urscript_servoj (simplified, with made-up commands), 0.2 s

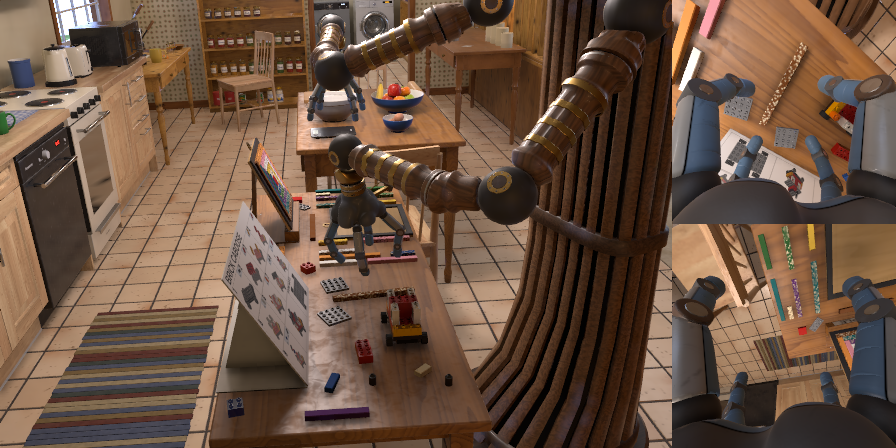R joints 29 66 79 96 -66 -102 -130, 259 -852 1074, 0 0 -100, 98 18 0, 195, tips 0 -110 179, 109 0 179, 0 109 179, -109 0 179. L joints 16 48 -85 93 58 -96 42, 518 -107 894, -18 -4 -98, -84 53 13, 121, tips 0 74 179, 66 0 179, 0 -66 179, -65 0 179. Torso joints 483. Base. Camera 1150 1199 1598, -36 -85 -39, -91 41 -4
right: servoj([0.5033, 1.1544, 1.3763, 1.6690, -1.1600, -1.7843, -2.2621])
right: rq_move(0)
right: set_thumb([0.000, -0.110, 0.179])
right: set_index([0.109, 0.000, 0.179])
right: set_middle([0.000, 0.109, 0.179])
right: set_ring([-0.109, 0.000, 0.179])
left: servoj([0.2802, 0.8303, -1.4806, 1.6174, 1.0186, -1.6783, 0.7308])
left: rq_move(98)
left: set_thumb([0.000, 0.074, 0.179])
left: set_index([0.066, 0.000, 0.179])
left: set_middle([0.000, -0.066, 0.179])
left: set_ring([-0.065, 0.000, 0.179])
set_torso([0.483])
set_base([0.000, 0.000, 0.0000])

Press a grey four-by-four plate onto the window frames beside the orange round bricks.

right: servoj([0.5035, 1.1537, 1.3774, 1.6680, -1.1592, -1.7838, -2.2617])
left: servoj([0.1992, 0.8575, -1.4548, 1.5301, 1.0743, -1.6572, 0.6585])
left: rq_move(113)
left: set_thumb([0.000, 0.063, 0.179])
left: set_index([0.062, 0.000, 0.179])
left: set_middle([0.000, -0.063, 0.179])
left: set_ring([-0.063, 0.000, 0.179])
set_torso([0.484])
set_base([0.000, 0.000, -0.0004])
